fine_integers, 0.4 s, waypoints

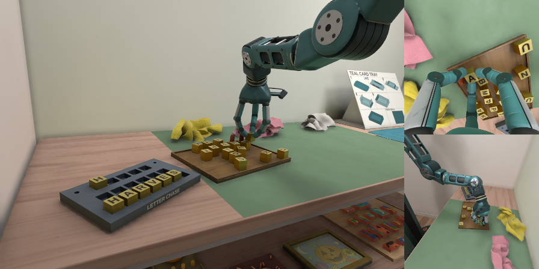R 506 -254 57, 0 0 -100, -42 91 0, 21, tips 0 -20 152, 14 8 152, -18 10 153. Camera 109 419 248, 64 -72 -26, -73 -68 6
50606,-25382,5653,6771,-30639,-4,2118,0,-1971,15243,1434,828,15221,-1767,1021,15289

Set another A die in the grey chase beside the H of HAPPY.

50775,-22546,9459,3515,-31582,395,653,0,-1121,14892,481,376,14769,-516,220,14639
